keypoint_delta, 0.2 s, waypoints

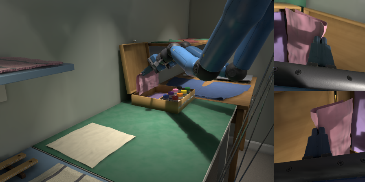R 126 236 1337, -68 62 40, 53 79 -32, 2. L 41 235 1197, -67 62 41, -53 -79 32, 2. Base. Camera 426, 0 27 96, 100 1 0

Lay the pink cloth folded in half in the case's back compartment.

R497510507503504498498497501 L497510507503504498498497501 B500500500
